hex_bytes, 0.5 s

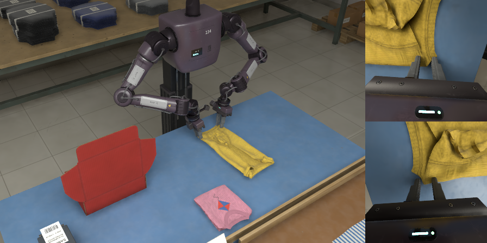R 75 1334 1668, 22 97 5, 55 -8 -83, 24. L 195 1334 1763, -13 97 -19, -57 9 81, 24. Base. Camera 1350, -1 60 80, 100 1 0

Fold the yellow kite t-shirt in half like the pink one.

8088528018397F2812EB17FD7BC8017CD801802EB6800800800
